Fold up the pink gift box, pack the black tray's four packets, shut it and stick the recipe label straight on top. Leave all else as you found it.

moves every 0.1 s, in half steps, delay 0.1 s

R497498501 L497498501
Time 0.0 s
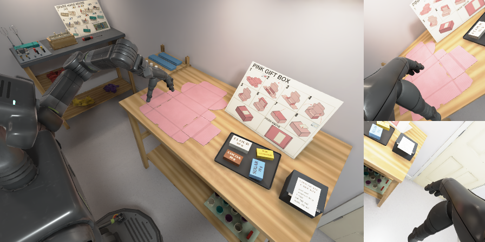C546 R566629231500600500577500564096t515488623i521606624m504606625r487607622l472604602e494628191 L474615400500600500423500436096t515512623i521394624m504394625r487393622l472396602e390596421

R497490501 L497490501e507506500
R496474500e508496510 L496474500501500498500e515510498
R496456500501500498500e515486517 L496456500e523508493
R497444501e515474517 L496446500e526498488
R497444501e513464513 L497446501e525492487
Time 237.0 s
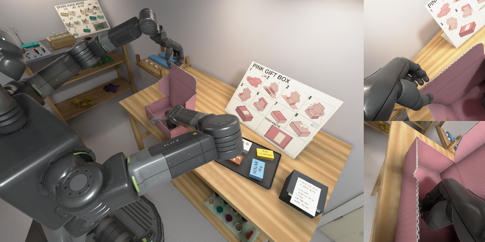C546 R480677411499600507471493596000t512543619i523544624m502548623r488551622l473553610e523592326 L487610447498600498415497447025t515473625i521433625m504433626r487432622l473430610e393589429

hold
L500500500
hold
hold
L497498500511500485500t500494500i500505500m500506500r500505500l500506500e471510514
L496498499520500469500l500510500
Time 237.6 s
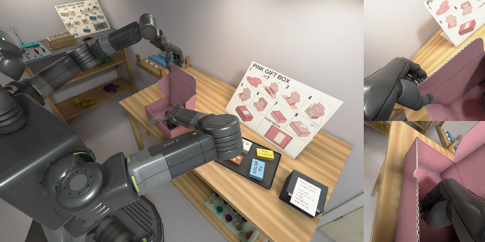C546 R480677411499600507471493596000t512543619i523544624m502548623r488551622l473553610e523592326 L487612447499600499415498447025t515473625i521433625m504433626r487432622l473430610e392590430

L490500496525500461500t500495500i500505500m500506500r500505500l500505500
L490502496525500458500t500495500i500505500m500505500r500506500l500504500
L493504496525500458500t500497499i499502499m500501499
L494506497526500456500t501487496i499507498m500504498e441552514
L497508497526500456500t500498500i500501500m500501500
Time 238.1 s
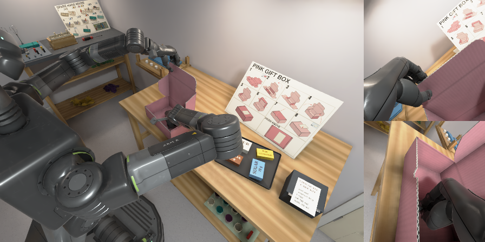C546 R480677411499600507471493596000t512543619i523544624m502548623r488551622l473553610e523592326 L486612447532593520422538451008t515465624i521441625m504441625r487441622l473439610e375601436

L497510497528502455500t501491497i500505499m500504499
L497510497528502455500t502485494i500510497m500505499r500505500l500505500
L496514496528500455500m500504498
L496516496528500455500t501488496i499510497m500503499l500502499
L496522496528500455500t501490496i499508497m500501499l501503499e479610464
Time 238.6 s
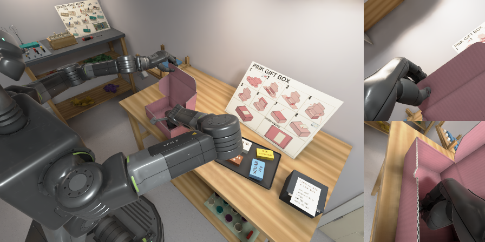C546 R480677411499600507471493596000t512543619i523545624m502548623r488551622l473553610e523592326 L486612446564567539443575465001t515460623i522442625m504445624r487445622l472441610e366622434

L497526497526500454500t501492498i499507498m500501500r501503499e484620450
L497532497526498454500t501494498i500506498l501502499e494630432
L500538500522498461500t502495499m500501500r500502499l502503499e506630416
L501546501518498468500t502496499i499505498m500500499e513620409
L503550506516498474500t502498500l501503499e516596414
